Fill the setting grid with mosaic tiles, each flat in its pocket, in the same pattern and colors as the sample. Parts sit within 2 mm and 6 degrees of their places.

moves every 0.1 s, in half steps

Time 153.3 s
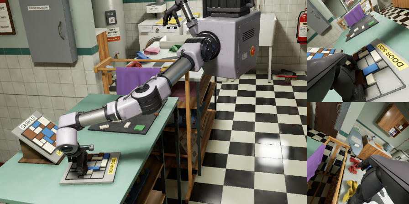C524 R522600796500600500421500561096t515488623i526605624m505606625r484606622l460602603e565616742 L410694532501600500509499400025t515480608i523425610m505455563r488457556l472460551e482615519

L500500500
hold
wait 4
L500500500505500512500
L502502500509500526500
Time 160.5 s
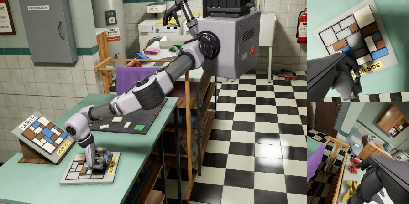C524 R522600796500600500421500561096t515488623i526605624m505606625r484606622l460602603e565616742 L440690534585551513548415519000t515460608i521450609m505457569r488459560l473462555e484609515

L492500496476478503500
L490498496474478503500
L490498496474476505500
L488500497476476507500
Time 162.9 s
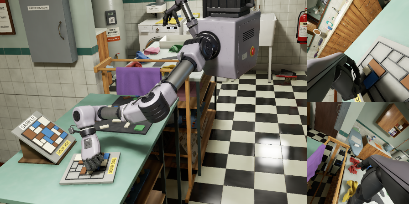C524 R522600796500600500421500561096t515488623i526605624m505606625r484606622l460602603e565616742 L426692529531594514506484598000t515460608i521450609m505457569r488459560l473462555e488623517

L496502498487478519500
L496502496485474523500
L498502496485474523500t501498500
L498502494483472523500
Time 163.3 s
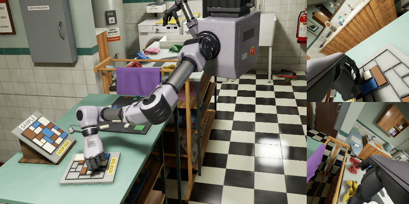C524 R522600796500600500421500561096t515488623i526605624m505606625r484606622l460602603e565616742 L424692528513599507489495599000t515460608i521450609m505457569r488459560l473462555e489625517

L500504498485474523500
L500504498489480518500t501498499
L500502496493486512500
L500504498496492506500
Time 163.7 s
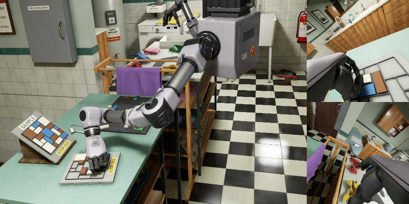C524 R522600796500600500421500561096t515488623i526605624m505606625r484606622l460602603e565616742 L424693527500600500475500597000t515460608i521450609m505457569r488459560l473462555e491629519

L500508500
hold
hold
hold
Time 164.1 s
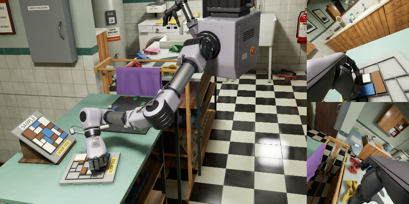C524 R522600796500600500421500561096t515488623i526605624m505606625r484606622l460602603e565616742 L424694527500600500475500597000t515460608i521450609m505457569r488459560l473462555e492631520

hold
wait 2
L500508500
L500514502
L498510502i500501499
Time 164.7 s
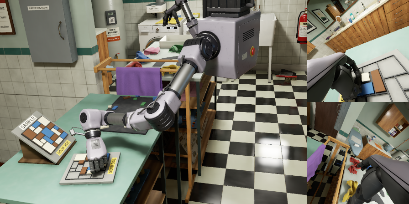C524 R522600797500600500421500561096t515488623i526605624m505606625r484606622l460602603e565616742 L424696528500600500475500597000t515460608i521450609m505457569r488459560l473462555e492633521

L492502500
L488500501
L488500501
L492500500
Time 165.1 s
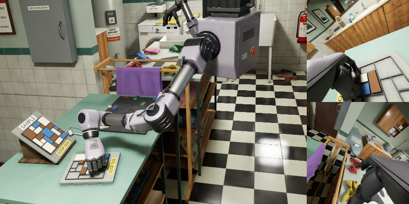C524 R522600796500600500421500561096t515488623i526605624m505606625r484606622l460602603e565616742 L422696528500600500475500597000t515460608i521450609m505457569r488459560l473462555e492636523

L496498500
L500492500
L500482500
L506480504
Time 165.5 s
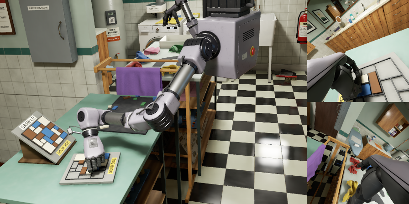C524 R522600796500600500421500561096t515488623i526605624m505606625r484606622l460602603e565616742 L421693528500600500475500597000t515460608i521450609m505457569r488459560l473462555e491635523

L512482509
L518486511
L516488509
L510492506
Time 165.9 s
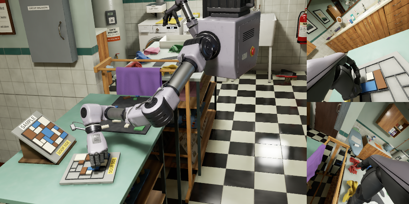C524 R522600796500600500421500561096t515488623i526605624m505606625r484606622l460602603e565616742 L425690530500600499475501597000t515460608i521450609m505457569r488459560l473462555e491628518

hold
hold
hold
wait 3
L492498506504508500500t500501500i500499500
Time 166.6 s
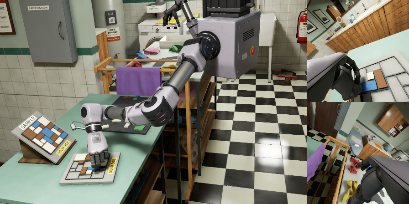C524 R522600796500600500421500561096t515488623i526605624m505606625r484606622l460602603e565616742 L425690530500600500475500597000t515460608i521450609m505457569r488459560l473462555e491627518

L483494515508514498500t500510502i501488502m500500502r500501502l500500502
L475490521512520495500t500521502i502476502m500500505r500501505l500501504
L471490527514524493500t500523501i502475501m500500505r500501505l500501504
L469490531514526493500m500500504
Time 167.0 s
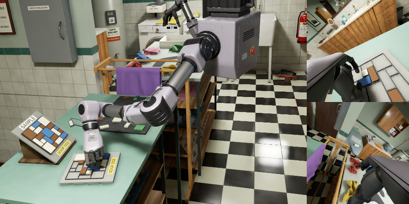C524 R522600796500600500421500561096t515488623i526605624m505606625r484606622l460602603e565616742 L420689534504600508489493599020t515478610i523429611m505457573r489460565l473462558e489628519

L473494533516526493500t500508499
L475496533516528493500t500502499l500500501
L475496535516528495500
L480498539516528495500
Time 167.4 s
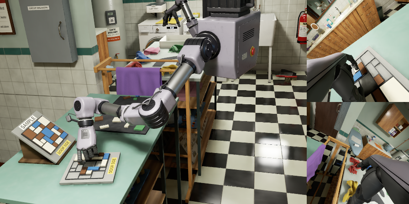C524 R522600796500600500421500561096t515488623i526605624m505606625r484606622l460602603e565616742 L415687542512598518508481598031t515485609i524422610m505457574r489460566l473463560e487632524

L480500539514530495500
L480498541514530495500
L482498545516530495500
L482498545516532497500
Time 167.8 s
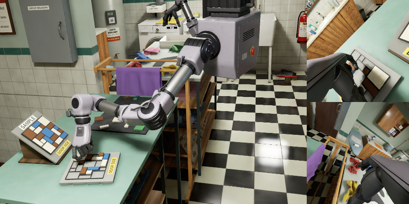C524 R522600796500600500421500561096t515488623i526605624m505606625r484606622l460602603e565616742 L411687552520595525529470591030t515485609i524422610m505457574r489460566l473463560e485636529

L482500547516532497500
L482498549514532497500
L484498551514532499500
L486500553514534499500
